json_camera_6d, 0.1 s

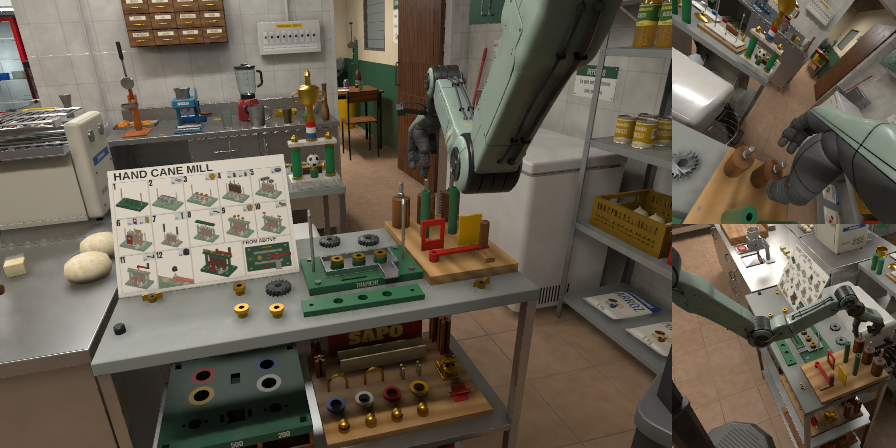R 228 -154 1214, 6 92 38, -7 -38 92, 57, tips 20 18 148, 31 95 150, 8 94 150, -13 48 80. Camera 515, -5 -92 -39
{"arm": {"position": [0.228, -0.154, 1.214], "rotation": [-0.996, 0.083, -0.043, -0.071, -0.378, 0.923], "gripper": 0.057, "thumb": [0.020, 0.018, 0.148], "index": [0.031, 0.095, 0.150], "middle": [0.008, 0.094, 0.150], "ring": [-0.013, 0.048, 0.080]}}

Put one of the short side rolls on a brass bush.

{"arm": {"position": [0.249, -0.139, 1.242], "rotation": [-0.996, 0.073, -0.047, -0.072, -0.382, 0.921], "gripper": 0.057, "thumb": [0.020, 0.018, 0.148], "index": [0.031, 0.095, 0.150], "middle": [0.008, 0.094, 0.150], "ring": [-0.013, 0.049, 0.079]}}
